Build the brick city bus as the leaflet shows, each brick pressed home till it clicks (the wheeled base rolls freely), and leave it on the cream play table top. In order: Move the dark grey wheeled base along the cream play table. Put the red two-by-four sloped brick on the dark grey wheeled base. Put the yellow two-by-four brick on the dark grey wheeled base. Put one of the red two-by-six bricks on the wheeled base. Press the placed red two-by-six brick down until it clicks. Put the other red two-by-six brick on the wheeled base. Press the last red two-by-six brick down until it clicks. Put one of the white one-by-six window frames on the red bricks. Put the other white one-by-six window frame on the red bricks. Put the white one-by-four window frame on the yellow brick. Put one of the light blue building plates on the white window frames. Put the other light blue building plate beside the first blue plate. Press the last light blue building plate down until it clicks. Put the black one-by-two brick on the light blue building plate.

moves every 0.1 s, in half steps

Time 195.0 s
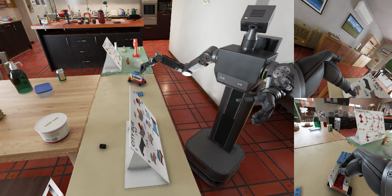C533 R487632560461579452423500564000t512535605i514544606m505537559r492534553l482533548e592628566 L589577357403523496496500600080t513510603i518411604m503411605r489410602l476412586e689609358

R501488502501504502500t500489501i499510501m500500501r500500501l501500500
R502476499501510504500t501478501i499522501m500500503r500500502l500500501
R503462498500516507500t500472500i499524500m500500503
R506454491501524512500i499521499r500500502l500500501
R511456481505532516500m500500501l500500501
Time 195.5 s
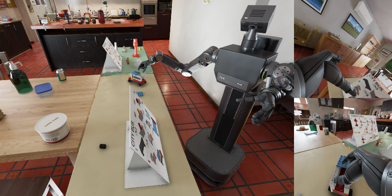C533 R487626560452577458430496571032t513508605i513570606m505537562r492534555l482533549e591629565 L589577357403523496496500600080t513510603i518411604m503411605r489410602l476412586e689609358

R517466467505536519500l500500501
R523478447506540521500
R525488428501540522500e505544451
R528496408499538521500e501546442
R525502405495534519500e496546432
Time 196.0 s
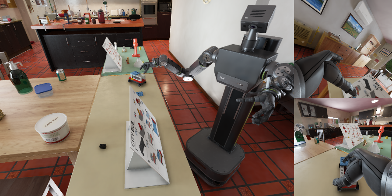C533 R491623547433570475454486588036t512506605i512573605m505537562r492534555l482533550e592637557 L589577357403523496496500600080t513510603i518411604m503411605r489410602l476412586e689609358

R523502415495528516500e487576359
R519504423494522512500e485582313
R515508421492520509500e488568300
R511522409489522506500e498542323
R507540401485524504500
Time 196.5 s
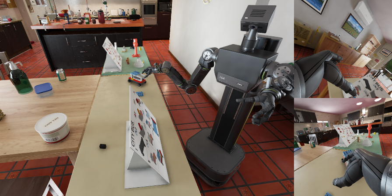C533 R494625530424563484471489595036t512506605i512573605m505537562r492534555l482533550e591650524 L589578356403523496496500600080t513510603i518411604m503411605r489410602l476412586e689609358

R501566409486524498500
R494586424486520495500
R493596448488516491500
R494596469490514490500e520504467
R496584485493510490500
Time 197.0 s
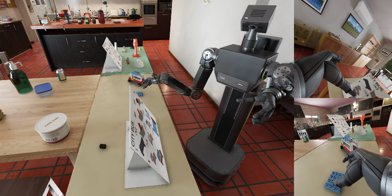C533 R493643517425565489484498599036t512506605i512573605m505537562r492534555l482533550e595652506 L590578356403523496496500600080t513510603i518411604m503411605r489410602l476412586e690609358

R499570496497508492500
R496548501498504494500
R494530502
R494514502
hold
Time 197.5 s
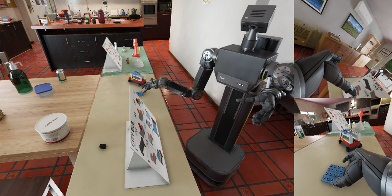C533 R492652516427567490486500599036t512506605i512573605m505537562r492534555l482533550e597653505 L590578357403523496496500600080t513510603i518411604m503411605r489410602l476412586e690609358

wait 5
R498500501
hold
hold
hold
hold
R498502501
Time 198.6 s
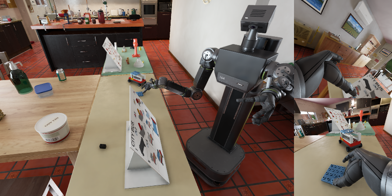C533 R491652516427567490486500599036t512506605i512573605m505537562r492534555l482533550e596653505 L590578357403523496496500600080t513510603i518411604m503411605r489410602l476412586e690609358

R494506502
R486512501498500501500
R480518500
R476522498
R476522498
